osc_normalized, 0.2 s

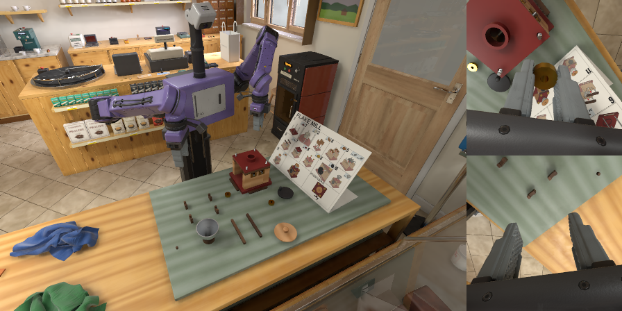R 480 -361 325, 0 0 -100, 71 -71 0, 54. L 431 54 280, 0 1 -100, -40 92 1, 25. Base. Camera 1103 -638 816, -63 51 -59, 63 77 -1

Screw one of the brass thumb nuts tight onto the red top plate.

[0.000, 0.000, 0.000, 0.000, 0.000, 0.000, -0.14, -0.010, -0.022, -0.231, 0.003, -0.001, 0.046, 1.00, 0.000, 0.000, 0.000]
